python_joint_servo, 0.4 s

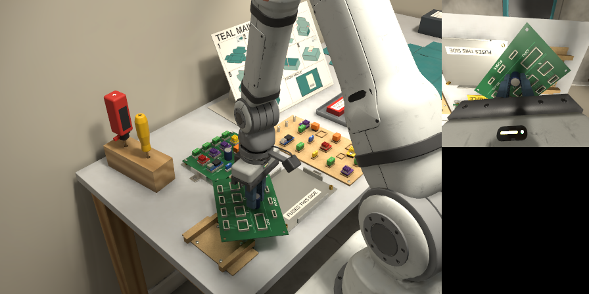R joints 16 33 135 0 12 -24, 413 -101 73, 0 0 -100, -14 99 0, 21. Torso joints 571. Base. Camera -37 409 715, 59 -55 -59, -70 -71 -4
arm.servo_j([0.279, 0.578, 2.348, 0.002, 0.211, -0.420])
arm.gripper.move(0.021)
torso.move(0.571)
base.move(0.000, 0.000, 0.000)

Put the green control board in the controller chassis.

arm.servo_j([0.483, 0.598, 2.288, 0.009, 0.252, -0.119])
arm.gripper.move(0.000)
